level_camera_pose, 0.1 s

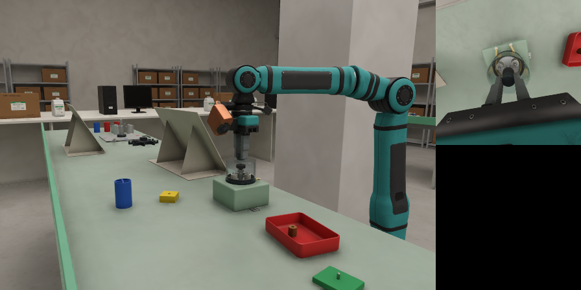R 72 194 938, 0 100 0, 50 0 -87, 24. Camera 1248, 0 17 98, 100 0 0
R518549485500600500550500413024

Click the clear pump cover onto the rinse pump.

R518551485500600500550500413000
